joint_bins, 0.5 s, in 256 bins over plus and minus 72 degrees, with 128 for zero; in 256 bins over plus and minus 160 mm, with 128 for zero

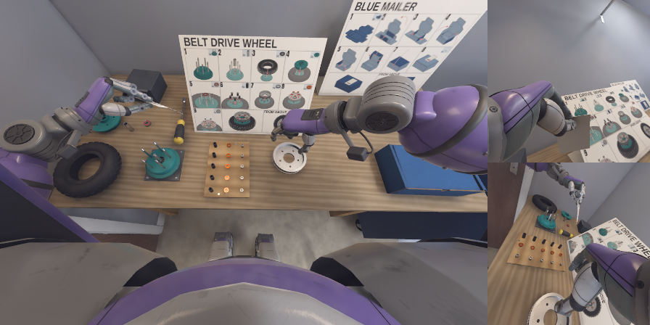R joints 54 69 -62 136 66 -49 1, 315 -123 144, 3 4 -100, 47 88 5, 45, tips 15 6 124, 15 87 126, 6 44 74, -10 41 66. L joints -15 53 16 116 131 -29 -54, 400 252 218, 43 -67 -60, -70 17 -69, 0, tips 16 -39 124, 17 -51 125, 6 -44 67, -10 -42 60. Torso joints 525. Base. Head 0 66. Camera 82 1 537, 41 0 -91, 0 -100 0

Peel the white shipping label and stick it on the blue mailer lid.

128 128 128 128 128 128 128 118 128 128 128 128 128 128 128 128 128 128 128 128 128 128 128 128 128 128 128 0 128 128 128 128 128 128 128 128 128 128 128 128 128 107 84 131 128 128
